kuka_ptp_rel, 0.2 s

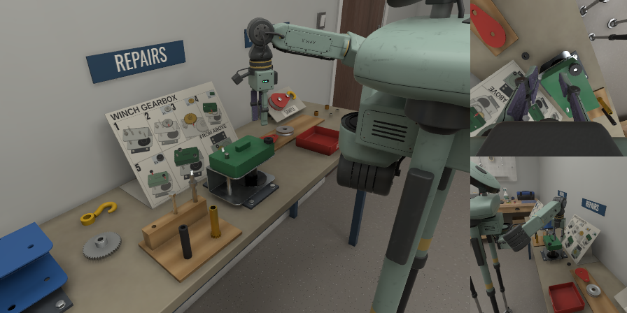R joints 78 114 -62 114 -57 103 -12, 587 -82 204, 0 -1 -100, -85 53 -1, 39. Torso joints 571. Base. Camera 37 610 536, 62 -63 -47, -73 -68 -5

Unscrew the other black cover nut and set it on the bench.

PTP_REL {A1 0.80, A2 -0.02, A3 1.25, A4 2.36, A5 0.90, A6 -0.39, A7 23.78}
